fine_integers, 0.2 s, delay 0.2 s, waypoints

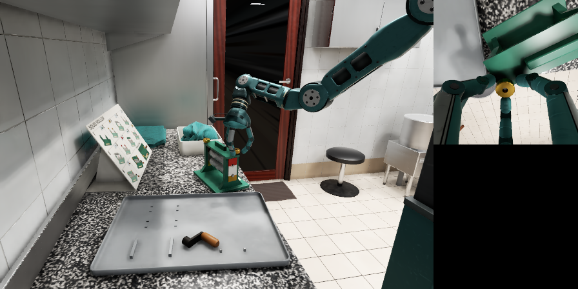R 420 364 1005, 0 0 -100, 76 -65 0, 37, tips 0 -27 152, 23 13 152, -23 13 152. Base. Camera -487 631 1358, 92 -19 -33, -20 -98 1
42019,36371,100476,28461,13182,13,3666,0,-2691,15245,2295,1325,15240,-2293,1324,15225,0,0,0

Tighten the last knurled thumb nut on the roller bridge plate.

42058,36445,100544,26470,16929,-85,3764,0,-2646,15241,2255,1329,15180,-2354,1328,15221,-24,0,-1
